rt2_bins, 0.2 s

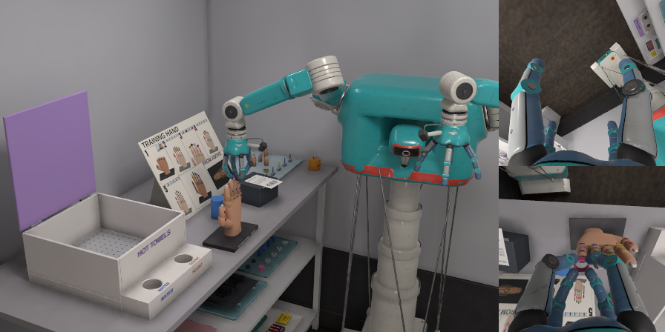R 342 -477 191, 1 2 -100, 67 -75 -1, 19, tips 0 -17 124, 16 0 123, 0 16 123, -16 0 123. L 489 147 349, 0 0 -100, 0 -100 0, 126, tips 0 73 123, 73 0 123, 0 -73 123, -73 0 123. Base. Camera 2021 205 921, -87 -33 -36, -36 93 0

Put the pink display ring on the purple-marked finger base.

0 128 128 125 128 128 128 247 128 128 128 128 128 128 128 128 128 128 128 128 128 128 128 128 128 128 0 128 128 128 128 128 128 128 128 128 128 128 128 128 128 128
